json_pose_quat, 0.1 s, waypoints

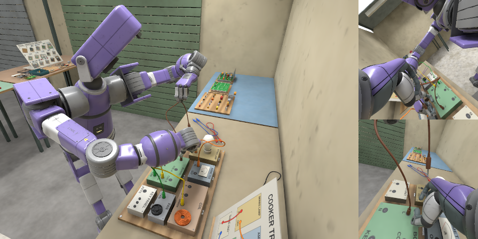R 373 241 87, -34 -2 -94, -17 98 4, 15, tips 18 26 107, 17 68 107, 6 44 74, -10 40 66. L 299 286 297, 15 -26 -95, -24 92 -29, 0, tips 17 -39 107, 19 -52 109, 7 -45 63, -10 -43 56. Base. Camera 868 -306 694, -60 62 -50, 71 70 1
{"right": {"position": [0.373, 0.241, 0.087], "rotation": [0.173, 0.087, -0.981, -0.004], "gripper": 0.015, "thumb": [0.018, 0.026, 0.107], "index": [0.017, 0.068, 0.107], "middle": [0.006, 0.044, 0.074], "ring": [-0.010, 0.040, 0.066]}, "left": {"position": [0.299, 0.286, 0.297], "rotation": [0.060, -0.132, 0.979, -0.142], "gripper": 0.000, "thumb": [0.017, -0.039, 0.107], "index": [0.019, -0.052, 0.109], "middle": [0.007, -0.045, 0.063], "ring": [-0.010, -0.043, 0.056]}, "base": [0.000, 0.000, 0.000]}

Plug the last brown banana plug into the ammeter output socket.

{"right": {"position": [0.388, 0.239, 0.123], "gripper": 0.014, "thumb": [0.018, 0.026, 0.106], "index": [0.018, 0.068, 0.107], "middle": [0.007, 0.043, 0.074], "ring": [-0.010, 0.040, 0.065]}, "left": {"position": [0.324, 0.265, 0.312], "rotation": [0.063, -0.106, 0.983, -0.140], "thumb": [0.017, -0.044, 0.104], "index": [0.020, -0.047, 0.105], "middle": [0.007, -0.045, 0.064], "ring": [-0.010, -0.041, 0.057]}}
